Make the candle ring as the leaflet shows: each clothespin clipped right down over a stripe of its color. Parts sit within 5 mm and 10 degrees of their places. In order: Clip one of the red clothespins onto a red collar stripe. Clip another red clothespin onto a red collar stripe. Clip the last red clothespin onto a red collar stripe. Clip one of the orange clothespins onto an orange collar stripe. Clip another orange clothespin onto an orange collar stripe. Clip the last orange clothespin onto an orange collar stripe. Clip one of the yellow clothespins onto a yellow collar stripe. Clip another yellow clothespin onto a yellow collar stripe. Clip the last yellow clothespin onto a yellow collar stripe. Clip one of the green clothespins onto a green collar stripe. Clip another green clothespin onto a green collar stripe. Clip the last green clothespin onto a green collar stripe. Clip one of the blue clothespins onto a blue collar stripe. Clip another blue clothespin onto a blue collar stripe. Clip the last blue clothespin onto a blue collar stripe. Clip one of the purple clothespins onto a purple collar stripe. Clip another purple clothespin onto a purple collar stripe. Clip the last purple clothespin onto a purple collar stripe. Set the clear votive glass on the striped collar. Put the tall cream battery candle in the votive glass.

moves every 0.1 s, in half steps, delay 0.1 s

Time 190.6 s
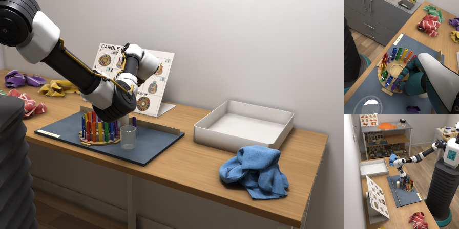C521 R453621553492595470409506541000t516539623i516555625m507545562r490543556l478542551e462583484

hold
hold
Rt501506498i501493498
Rt499500500i500499500
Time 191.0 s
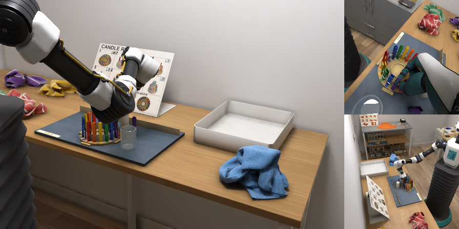C521 R453623553493595470409506541000t516539623i516555625m507545562r490543556l478542551e461583484

Rt500498500i500502500
Rt501498499i500503499
Rt500493500i499508500m500500502r500499502l500499501
Rt500491500i499509500m500497504r500497503l501498505
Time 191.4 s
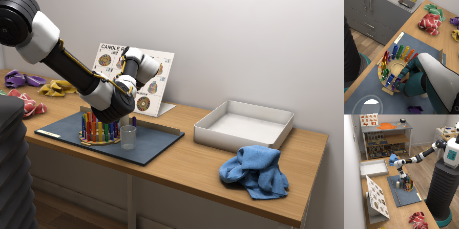C521 R453623553493595470409506541001t516535624i516558625m507545562r490543556l478542551e461583484

Rm500499505r500498506l500499503
Rt500497500i500502500m500498505r500499504l501498505
R498490500m500500507l500499504
R498478500r500500502
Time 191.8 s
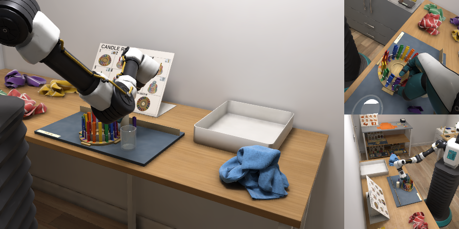C521 R453623553493595470409506541013t516527624i515567625m507543568r490540561l478540555e461583484

R502460500502502498500t500502500i500499500m500501504r500500504l500500503
R506444503509508493500t500507499i500494499m500501501r500500503l501500500
R517448506522518485500t500501500i500498500m500501501r500500503l501500501
R527468512538532477500t500506499i501493498m500500499r500500499l501500499
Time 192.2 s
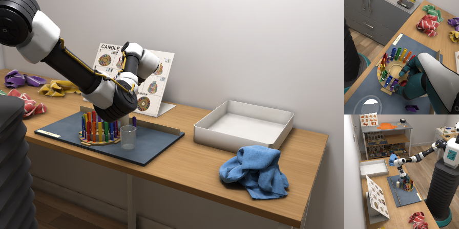C521 R453617554494596472410506543010t516529624i516565625m507543573r490540565l478539559e464581483

R534490515547540468500t499500500i500499500m499500501r500500501l500500501
R536502519550544463500t500506499i500494499m500500499r500500499l500500499
R531506523546540460500t500499501i499502501m500500501r500500501l500500501
R527508524542538459500t500496501i499504501m500500501
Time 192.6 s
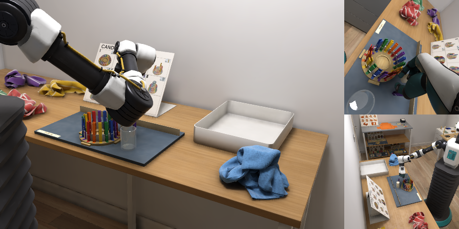C521 R460614558509600498424508564004t515533623i516560624m506543573r490540565l479539559e475577467

R525510524536534459500
R522512519530532462500
R518514517521526469500
R512514512513518478500
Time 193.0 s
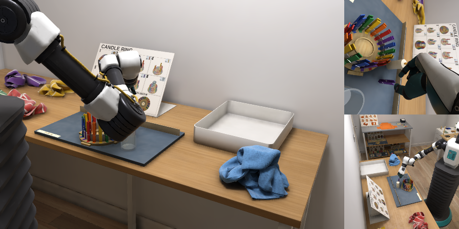C521 R467616563535592517443507582009t515529624i515563625m506544574r490540566l479539560e468585459

R507510507508510485500
hold
R500500500
hold
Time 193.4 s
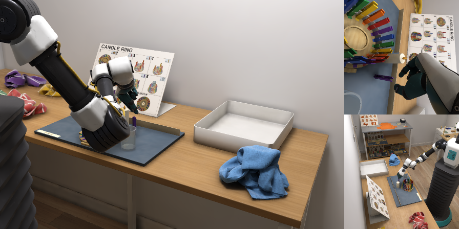C521 R469618564546587519451507587010t515529624i515563625m506544574r490540566l479539560e460592458

hold
hold
hold
R496498501
hold
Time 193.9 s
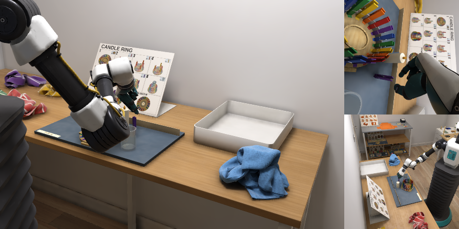C521 R469618564547586519451507587010t515529624i515563625m506544574r490540566l479539560e460592458

hold
hold
R498506502
R498516500500502500500
R498526500
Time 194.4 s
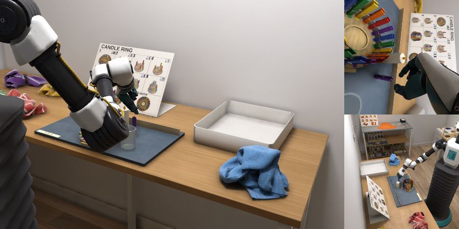C521 R469619565547586519451507587010t515529624i515563625m506544574r490540566l479539560e460592459

R498530498t500505500i501496500
R498524500
R498516500i500495500
Rt500504500i500496500
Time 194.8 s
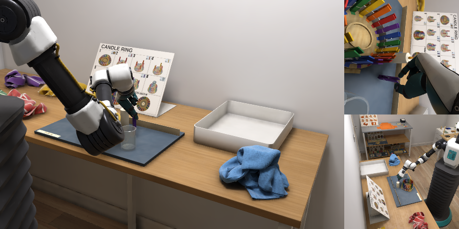C521 R469624565547586519452507587005t515533624i516561625m506544574r490540566l479539560e457594458

Rt500504500i500496500
Rt500499500i500498500
Rt500505498i501494498m500500499l500500499
R498498500t501511496i502488495m500500497r500500497l500500497
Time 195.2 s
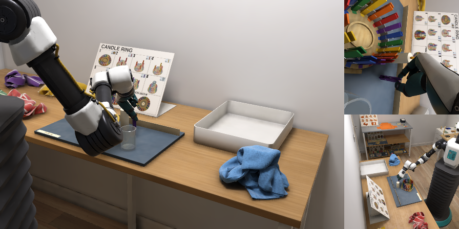C521 R469625565547586519452507587002t515534625i516558626m506544574r490540566l479539560e456595458

R498494500t502516494i503485494l501500497
R496484499t502515495m500500497r500500497
R496460499m500500497r500500497l501501498
R496428499m500500497l500500498
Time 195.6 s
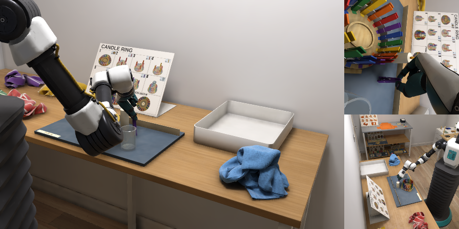C521 R469624565547586519452507587000t515538623i517555625m506544571r490540563l479539557e457594458

R486400498500498498500m500500497r500500497l500500498
R466382497500494498500m500500497r500500497l500500498
R432390492502482500500
R397418484502464502500m500500497r499501498l500501498
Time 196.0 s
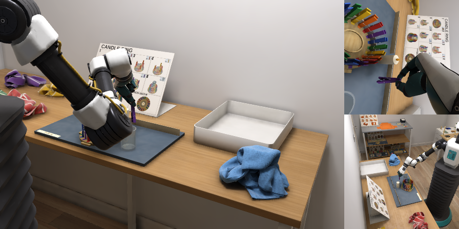C521 R467608564547586520450507586000t515538623i517555625m506544567r491540559l479540554e462590461

R383454473501444504500
R390478466501428504500
R412496463501418504500m500501498r500501498l500501499
R432504464501414506500
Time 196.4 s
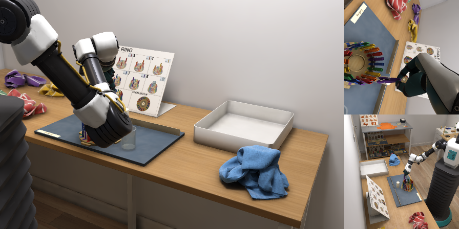C521 R447597561537586535426505567000t515538623i517555625m506544565r490541558l479541552e463590461

R448508466501416508500
R458508470501416508500t502512496r500502499
R463510473499416508500
R469510475499416510500
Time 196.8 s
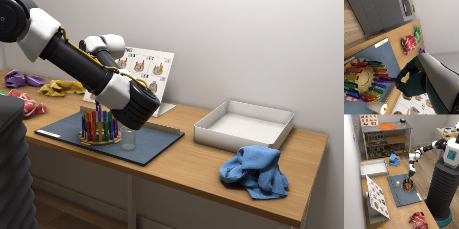C521 R436598554511586549402502518000t515538623i517555625m506545563r490542556l478542551e480573457

R473512476497416510500
R479512477497416510500
R482510481497426508500
R486510486497444506500
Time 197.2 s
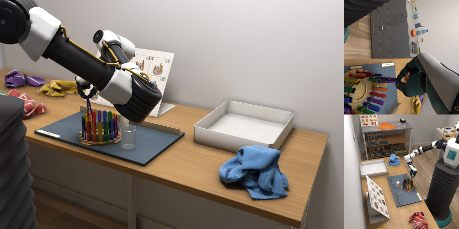C521 R430601549481587546406498465000t515538623i517555625m506545563r490543556l478542551e479573464

R491508493497464504500
R495504495t503511496l500500499
hold
hold
